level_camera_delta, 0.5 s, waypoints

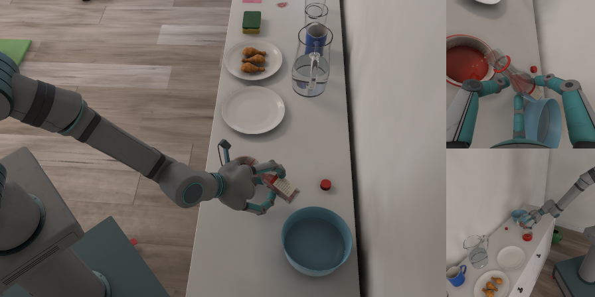R 59 991 579, 71 62 34, 66 -41 -63, 47, tips 0 -33 177, 34 23 179, -25 9 176. Camera 1868, -5 81 58, 100 7 0

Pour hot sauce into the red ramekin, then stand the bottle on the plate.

R492500497513510506485t500509497i484488493m509501496
